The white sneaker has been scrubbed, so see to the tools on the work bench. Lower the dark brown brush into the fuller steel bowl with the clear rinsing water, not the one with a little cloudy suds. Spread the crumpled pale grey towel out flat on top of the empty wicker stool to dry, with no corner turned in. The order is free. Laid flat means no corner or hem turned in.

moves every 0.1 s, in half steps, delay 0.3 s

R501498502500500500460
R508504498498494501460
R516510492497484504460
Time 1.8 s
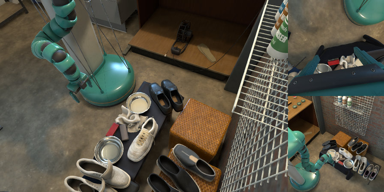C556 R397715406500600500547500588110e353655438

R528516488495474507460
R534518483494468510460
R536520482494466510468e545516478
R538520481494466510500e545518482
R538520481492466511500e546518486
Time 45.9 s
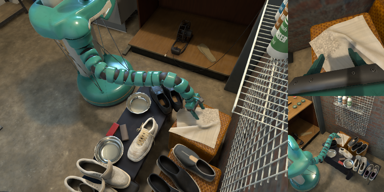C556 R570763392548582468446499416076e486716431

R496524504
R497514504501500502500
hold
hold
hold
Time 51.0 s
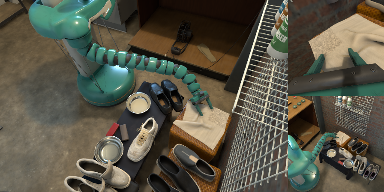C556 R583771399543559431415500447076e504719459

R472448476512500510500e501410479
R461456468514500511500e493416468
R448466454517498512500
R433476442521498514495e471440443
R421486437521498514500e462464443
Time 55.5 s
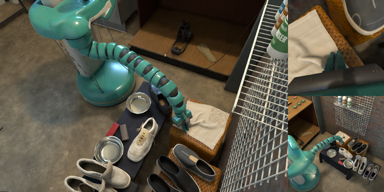C556 R546772368527587460417500444005e490701432

hold
hold
R500480496
R499460489500498500504
R499450485499496498500
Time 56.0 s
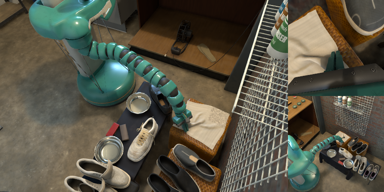C556 R546772368527587459417500444004e490701432

R498452483
R499460476497496499500
R499474467496494497500
R501496466496492497500
R501516466496494497500
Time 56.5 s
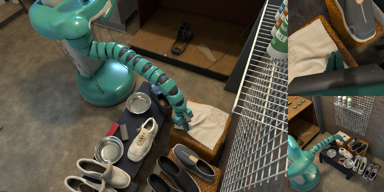C556 R546761363529587459419499442004e489694429

R502526468496494496500
R501526470497494495500
R503524474497494495500
R500520478496496497500e493516472
R501512488e499506485
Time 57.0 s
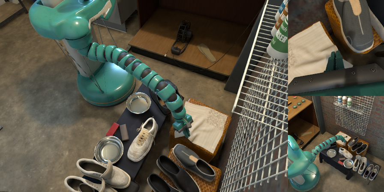C556 R546765355532585458422499438004e487696422

Re498502492
hold
hold
hold
hold
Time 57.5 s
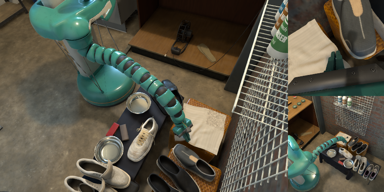C556 R546769351534584458423499436004e486699416

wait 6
R498498501500500500532
hold
hold
hold
hold
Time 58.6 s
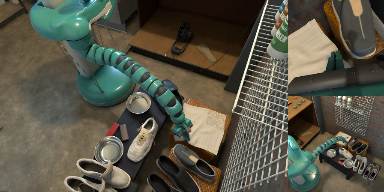C556 R546769351534584458423500436004e486699416

hold
hold
hold
hold
hold
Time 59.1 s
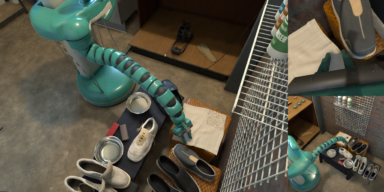C556 R546769351534584458423500436036e486699416

hold
hold
hold
hold
hold
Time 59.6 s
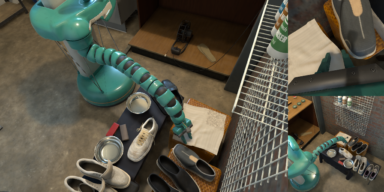C556 R546769351534584458423500436036e486699416

R503472505500500500540
R512450514499500498540
R533458539497500499540
R551486562497502499540
R559502573496502497540
R556506571496502497525e533548557
R546500555e525548541
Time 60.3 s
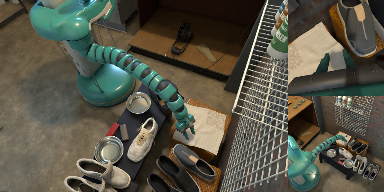C556 R551762356535583457423500436053e488694419

R531502540e516536523
R517500521
hold
R500498500499500498500
hold
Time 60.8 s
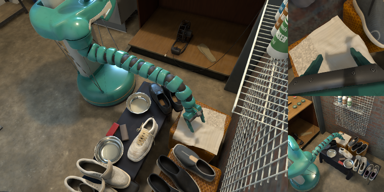C556 R563763371536582456422500437088e495703432

hold
R499496503
hold
R495508503
R487530506
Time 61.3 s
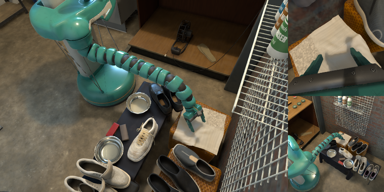C556 R564763371536582455422500437088e495704432

R486542507
R492536506
R496522502
R499508503
hold
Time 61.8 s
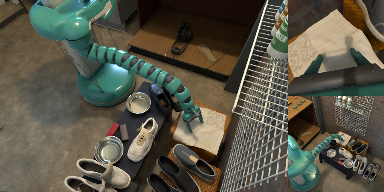C556 R562770372536582455422500437088e495707434

hold
R504500507500504500500
R506500513498508501500
R508500516498510501500
R505502515500510500500
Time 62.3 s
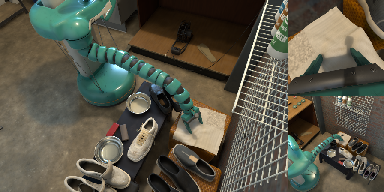C556 R562772372536582455422500438088e495709434

R506502517499510498500
R504500513497510499500
R505500515498510501500
R507500514500508500500
R503502510
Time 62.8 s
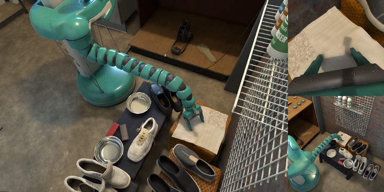C556 R564772375532581451417500445088e496713437

R500502504
hold
hold
R496500502
R496496502
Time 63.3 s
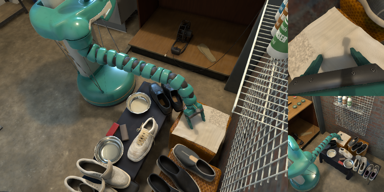C556 R565772377530581449414500449088e498712439

R496490502
R498480501e502478499
R498470501e503466496
R498460501e501458497
R498456501e501458497
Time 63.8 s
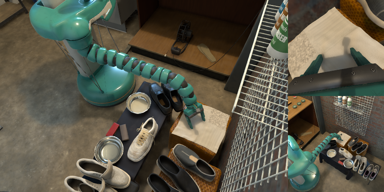C556 R565771378530581450414500448088e498712439

R499450503e502456499
R499446503e502452499
R498450501e502452499
R498458501e502460499
R496466502e502468499
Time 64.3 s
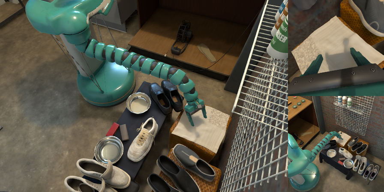C556 R565759378530581450414500448088e498702439

R499462503e501462497
R499454503e501454497
R498450501e502452499
R498458501e499458498
R498462501e501462497
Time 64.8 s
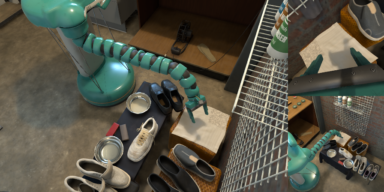C556 R565748377530581450414500449088e498691439

R499462503e502462499
R499462503e502466499
R499468503e501470497
R496466502e501466497
R496458502e501458497
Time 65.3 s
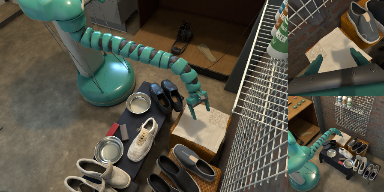C556 R565738377530581450414500449088e498680439

R498452501e501452497
R498452501e501452497
R498452501e501454497
R499456503e502456499
R499462503e502462499
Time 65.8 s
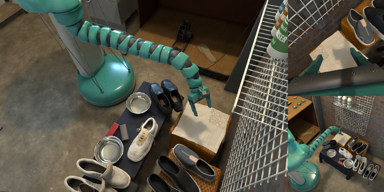C556 R565726377530581450414500449088e498668439

R497468504e501468497
R497460504e501460497
R498452501e501452497
R498452501e501454497
R499456503e501456497
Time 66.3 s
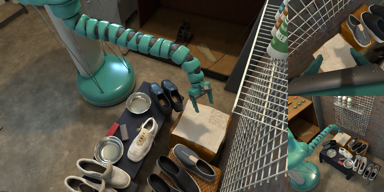C556 R565717377530581450414500449088e498660439

R499458503e501456497
R496456502e501456497
R496454502e501454497
R499454503e501454497
R499460503e501458497
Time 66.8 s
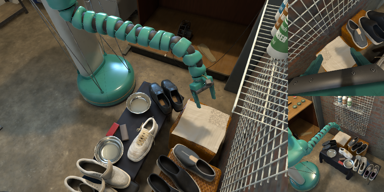C556 R565704377530581450414500449088e498646439

R496468502e501462497
R496476502e501470497
R499484503e503480496
R499492503e501494497
Re499500498
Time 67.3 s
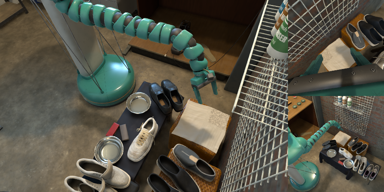C556 R565696377530581450414500449088e498637439

hold
hold
R479504502500504500495
R460510500
R453510499497504499500e465566515
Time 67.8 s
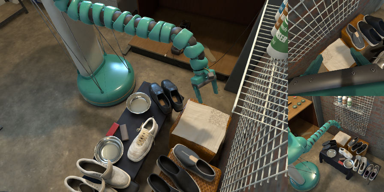C556 R565695377530581450414500449088e498635439

R445514496497506499500e460560509
R436516497497508499500e448566499
R428516496498508501495e439568486
R424520496498508501500e432568476
R418524497500508500495e423562467
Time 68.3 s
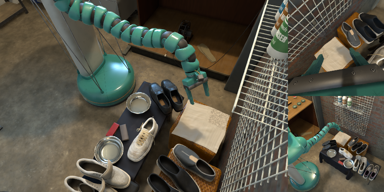C556 R554698377529581448412500452083e491649442

R410526494500510500500e412554463
R403528495498510501495e408550459
R397530496498510501500
R394540493499510503496
R394540495501510502500
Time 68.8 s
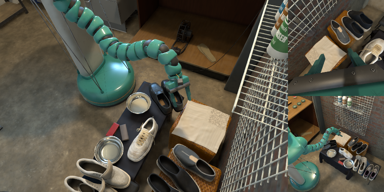C556 R532704377525580445409500459069e470666435

R393530496500510500500
R392532494500512500500
R394534493500512500500
R396538494502510499500
R396542494500508500500
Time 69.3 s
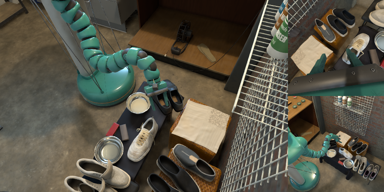C556 R500714376519579441405499468064e437680426

R401546489500508500500
R404554488500506500500
R409560483498504501500
R411566484498502501500
R419566482497502499500e420536520
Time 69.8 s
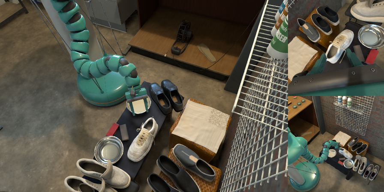C556 R474726374515578440403500475064e412689426

R425568484
R436560483497500499500
R447548488497500499500
R465530493
R486510498
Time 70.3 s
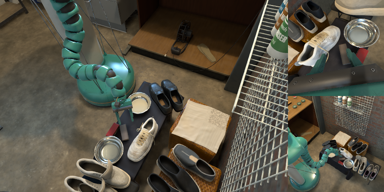C556 R454742370514577438403499477064e396696430

hold
R499498503
hold
hold
R504522489500500500497
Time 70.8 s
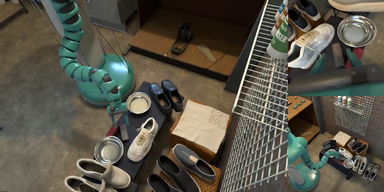C556 R448748369515577437403500477064e388698432

R506548477
R507564470
R509564473
R505554479
R503540487
